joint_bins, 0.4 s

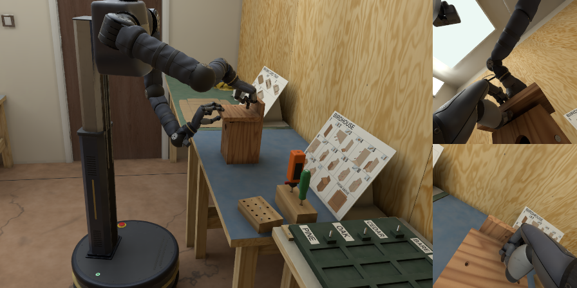R joints 68 16 -90 100 22 -78 85, 549 47 245, 16 6 -99, 98 10 16, 0, tips 21 44 80, 18 46 124, 6 43 75, -10 40 66, -22 38 59. L joints 4 3 -59 68 -132 -93 120, 435 23 217, 96 23 13, 12 3 -99, 12, tips 15 -33 124, 23 -60 126, 6 -60 125, -11 -42 56, -22 -42 51. Torso joints 858. Base. Camera 468 -1525 723, -3 92 -39, 100 5 6

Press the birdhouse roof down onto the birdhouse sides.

126 126 121 121 124 133 132 0 128 128 128 128 127 128 128 128 128 128 128 128 128 128 128 129 127 128 125 129 127 130 1 128 128 128 128 128 128 128 128 128 128 128 128 128 128 128 128 128 128 128
